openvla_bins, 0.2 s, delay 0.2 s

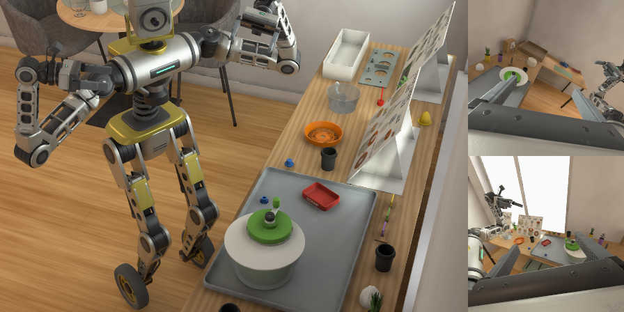R -356 -216 1801, 98 8 15, 10 48 -87, 110. L 54 -349 1984, -29 77 -57, -95 -32 5, 110. Base. Camera 1461, -1 -79 -61

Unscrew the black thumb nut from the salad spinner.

128 128 128 128 128 128 255 128 128 127 128 128 128 255 144 127 104
